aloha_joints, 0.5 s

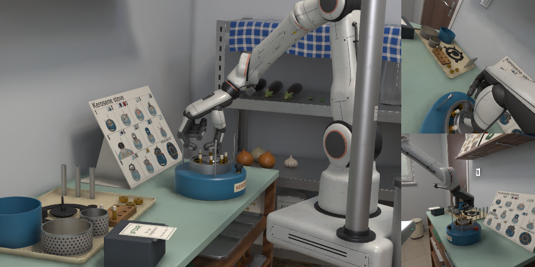R joints 11 4 122 38 54 -112, 549 50 137, 3 5 -100, 62 78 6, 6, tips 25 47 154, 25 87 156, 9 62 105, -14 57 94, -30 56 85. Torso joints 457. Base. Camera -789 1433 607, 68 -70 -21, -72 -70 2
[0.191, 0.073, 2.121, 0.661, 0.950, -1.948, 0.04, 0.025, 0.047, 0.154, 0.025, 0.087, 0.156, 0.009, 0.062, 0.105, -0.014, 0.057, 0.094, -0.030, 0.056, 0.085, 0.457, 0.000, 0.000, 0.000]

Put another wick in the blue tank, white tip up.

[-0.079, 0.160, 2.057, 0.752, 0.816, -1.841, 0.04, 0.025, 0.047, 0.154, 0.025, 0.086, 0.156, 0.009, 0.061, 0.105, -0.014, 0.057, 0.094, -0.030, 0.056, 0.085, 0.457, 0.000, 0.000, 0.000]
